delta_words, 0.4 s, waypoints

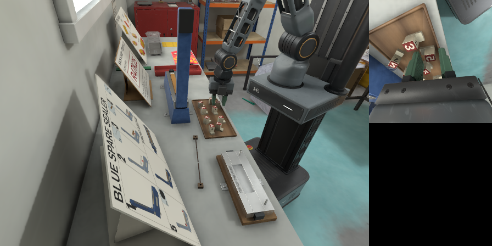R 165 472 781, -1 100 0, 100 1 -2, 33. Base. Camera 511, 2 61 79, 100 -3 0

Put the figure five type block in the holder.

R down 6 tipaway 0 close 33
